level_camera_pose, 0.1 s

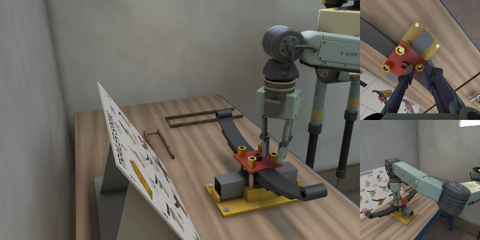R 205 380 704, 0 100 -1, 85 0 -53, 27. Base. Camera 515, -1 39 92, 100 3 0
R551595426500600499585500447027 B500500500

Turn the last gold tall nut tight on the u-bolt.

R552595426499600499600501493027
